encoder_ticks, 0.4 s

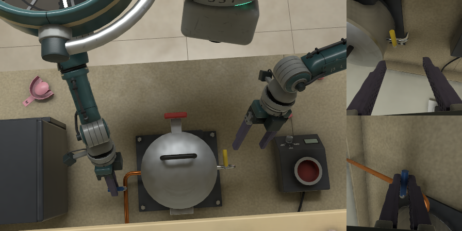R joints 25 33 -41 61 35 -33 -72, 459 -277 72, 58 5 -81, -81 0 -58, 12. L joints 49 41 -81 117 26 -65 86, 371 75 197, 52 -24 -82, 0 96 -28, 62. Torso joints 797. Camera 437 -118 1083, -17 1 -99, 6 100 0
2337,2422,1587,2738,2450,1668,1229,12,2608,2515,1125,3375,2346,1306,3024,62,797

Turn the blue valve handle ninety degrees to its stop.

2364,2441,1522,2739,2452,1682,1287,8,2608,2515,1125,3375,2345,1307,3024,62,797
